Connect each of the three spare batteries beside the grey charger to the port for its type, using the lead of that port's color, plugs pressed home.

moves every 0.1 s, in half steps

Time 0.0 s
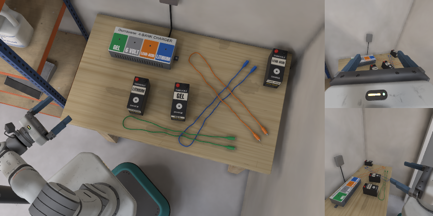C574 R398775331571508570569472433110e422718250

hold
B503500506
B511500521
B521501542
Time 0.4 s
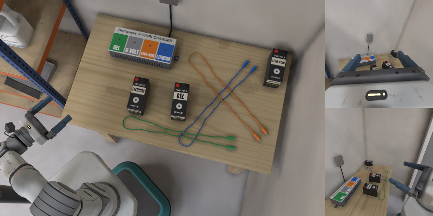C574 R398775332569507572570472435110e423718252

R502502504 B528501561
B531501571
B528501572
B521500561
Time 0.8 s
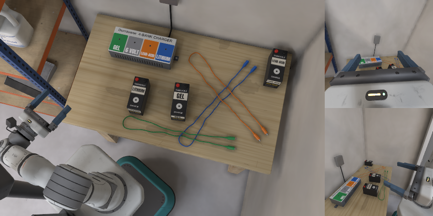C574 R395775339560508580578472444110e429718262

hold
hold
hold
R500500502
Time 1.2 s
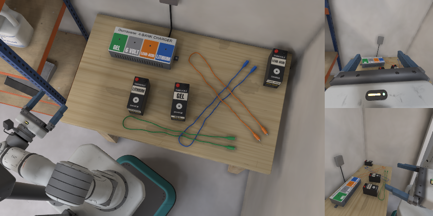C574 R392775339556507582581472448110e431718265

hold
hold
hold
B500500500
R500504500
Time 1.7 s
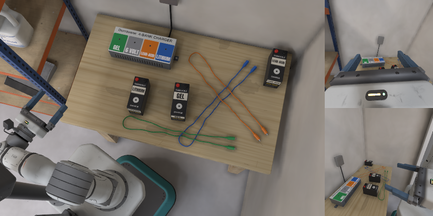C574 R392775339556508583581472448110e431718265

R500512500e500512500
R500524500e502526500
R500538500e502540500
R502548500e498544502
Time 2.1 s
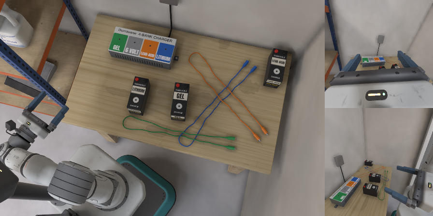C574 R392779339556508583581472448110e430722265

R500556500e494546503
R500552500e494546501
R500548500e498546502
R500544500e500546500
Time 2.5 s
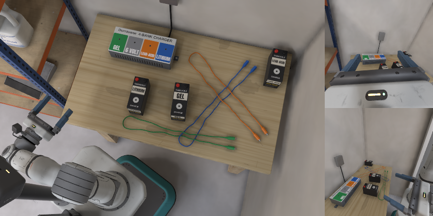C574 R392790339556507583581472448110e429731265

R500544500e500546500
R500544500e500544500
R500542500e502544500
R500542500e502544500
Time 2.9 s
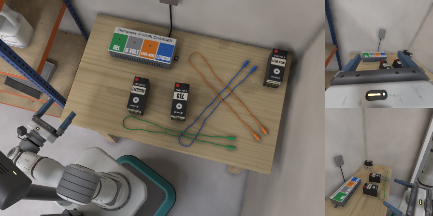C574 R392799339556507583581472448110e429740265

R500546500e500544500
R500546500e500544500
R500544500e500544500
R500540500e502544498
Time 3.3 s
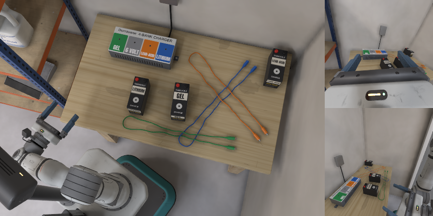C574 R392808339556508583581472448110e429749265

R500542500e502544500
R500542500e502546498
R500534500e508546497
R500522500e508534497
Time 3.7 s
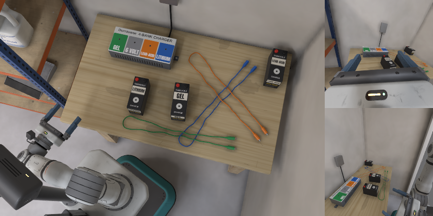C574 R392815339556508583581472448110e430758265

hold
hold
hold
hold
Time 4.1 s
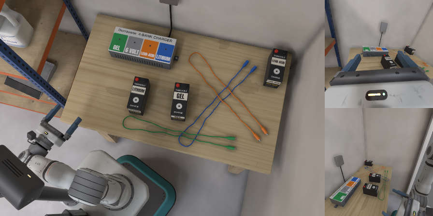C574 R392817339556508583581472448110e431760265

R506502501500500500493
R530508505498504500500
R561516512496508502485
R594526523491516505500
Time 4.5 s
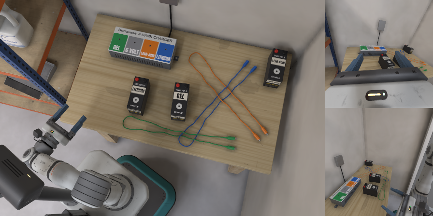C574 R400819340559509580579472446095e433760263

R614532531487524509493
R626536532483530512500
R632536529483534514493
R634538523482538516500
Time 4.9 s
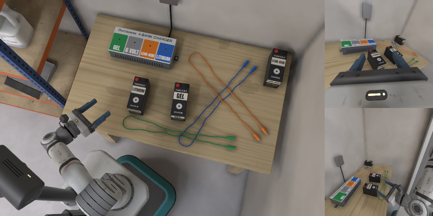C574 R425826347573523565569471433081e437761256

R633540517484540519492
R630542508488540521500
R631544500492542523493
R631546494494542526500
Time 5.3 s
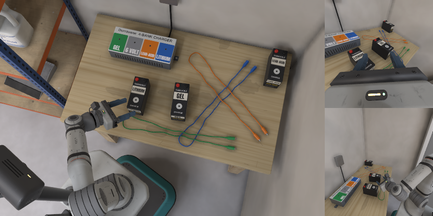C574 R451835349583539540552474418066e431761253

R629546492496542526492
R630544490498540524500
R628544490502538522493
R630542488504536520500
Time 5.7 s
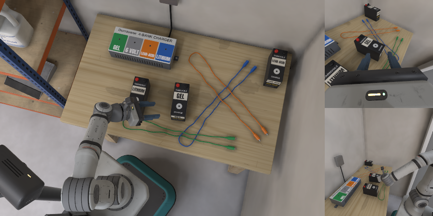C574 R477844347583553518532481407051e425760259

R630540486506534519493
R632538486506532517500
R632536484509528515492
R633536478509526513500
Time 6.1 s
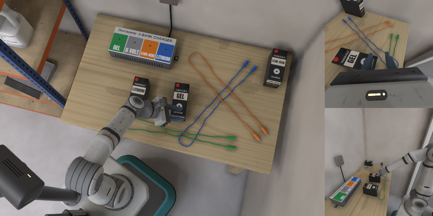C574 R504851344579562504514488402036e427760272

R631536470509524511493
R628536464509522509500
R626538460509520507500
R623540451510518505500
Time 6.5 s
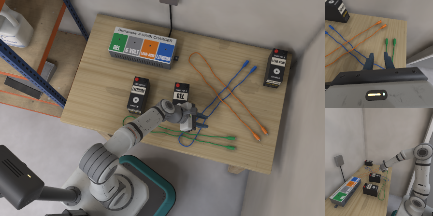C574 R530858337574567496500495400029e437762282

R620544447508518505500
R604546446508516505500
R585548452506512503500
R558544463504508502500
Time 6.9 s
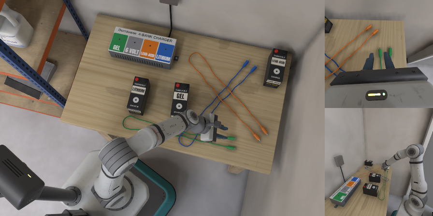C574 R549867327572569492490499401029e451765288

R536538477
R515522489502502500500
hold
hold
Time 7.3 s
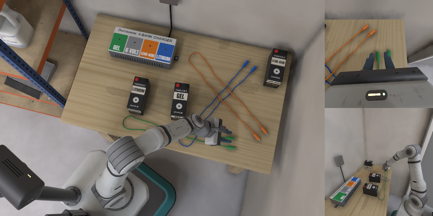C574 R552871325571570492488500401029e456767289

hold
hold
R514524503
R524544506500498500500
R524552506
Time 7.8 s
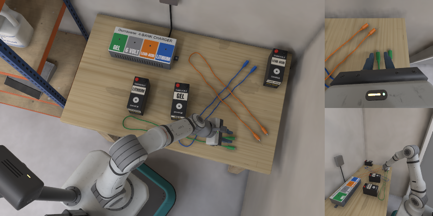C574 R555876325571570492489500401029e460769291

R512536503500498500500
R502518500
hold
hold
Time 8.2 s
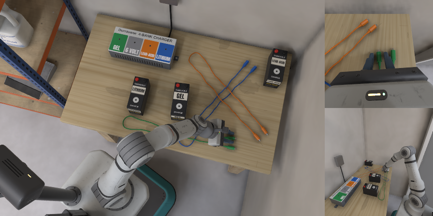C574 R556881326571570493490500401029e464771294

R500500500
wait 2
R500502500
R500506500
R500510500
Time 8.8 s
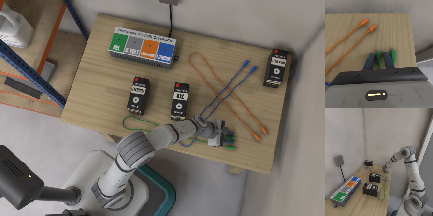C574 R556881326571570493490500401029e464772294

R500510500
R500500500
hold
hold
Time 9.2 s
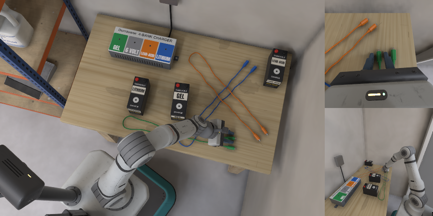C574 R556881326572569493490500401029e464772294

hold
hold
hold
R500500500500500500471
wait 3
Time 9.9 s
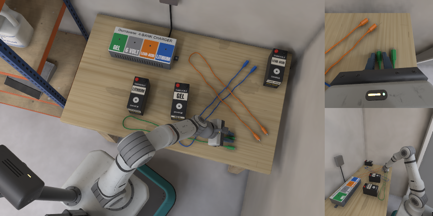C574 R556881326572570493490500401017e464772294

hold
hold
hold
hold
R496476502502502502500
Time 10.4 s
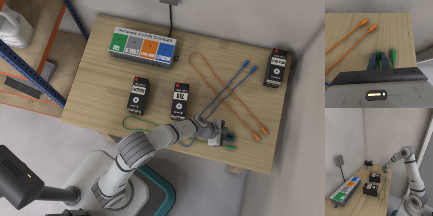C574 R556881326572570493490500401013e464772294

R491452505508504503500
R483440510525510508500
R476448516541514514500
R472458519545518516500
